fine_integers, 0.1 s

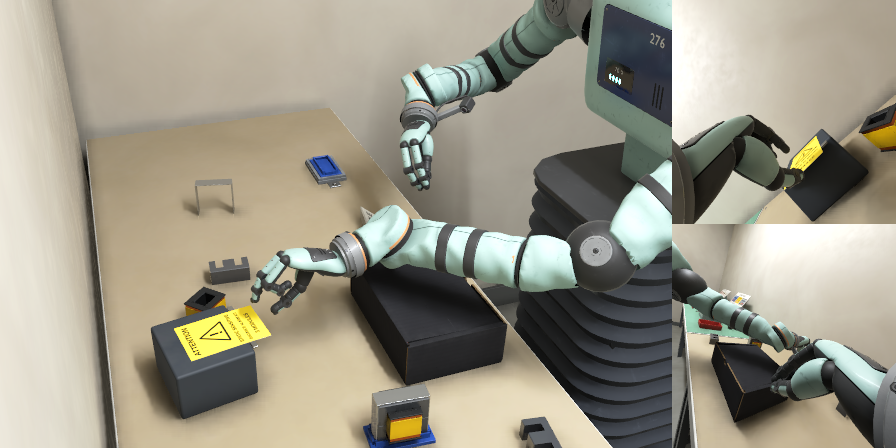R 361 -135 945, 0 61 -79, 76 51 40, 0, tips 13 36 105, 18 44 105, 4 41 105. L 675 42 901, 69 12 -71, -70 -11 -70, 15, tips 13 -20 105, 13 -59 105, 5 -36 63. Base. Camera 843 881 1542, -26 -81 -52, -95 31 -1
36136,-13510,94533,-11528,-24872,-8487,0,1268,3587,10454,1773,4404,10505,365,4109,10510,67493,4200,90071,-18758,16018,-6513,1509,1283,-1990,10481,1313,-5895,10502,515,-3623,6266,0,0,0

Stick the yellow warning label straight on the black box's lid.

36051,-13356,94479,-11529,-24879,-8481,0,1283,4028,10323,1744,4135,10402,374,3992,10450,67515,4386,90005,-18762,16021,-6511,1543,1286,-1959,10502,1305,-5917,10505,512,-3672,6242,3,-11,0
